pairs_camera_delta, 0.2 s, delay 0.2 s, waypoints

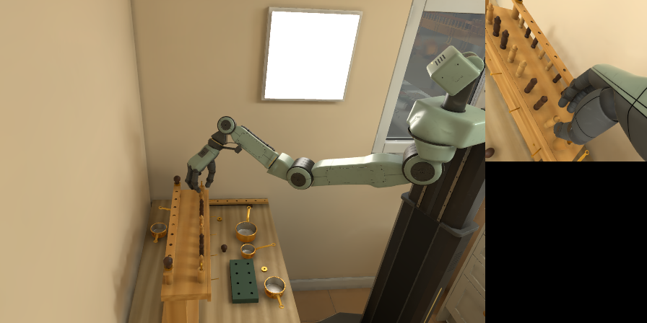R -162 97 1414, -6 86 51, -81 25 -52, 29, tips 19 32 149, 31 80 150, 8 81 150, -13 49 80. Base. Camera 1147, 5 -86 -51

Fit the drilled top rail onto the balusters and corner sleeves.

position x=-2 y=-5 z=-7 rotation rx=+0.5 ry=+0.4 rz=-0.7 grip=+1 thumb thumb_x=+0 thumb_y=+0 thumb_z=+0 index index_x=+0 index_y=+0 index_z=+0 middle middle_x=+0 middle_y=+0 middle_z=+0 ring ring_x=+0 ring_y=+0 ring_z=+0
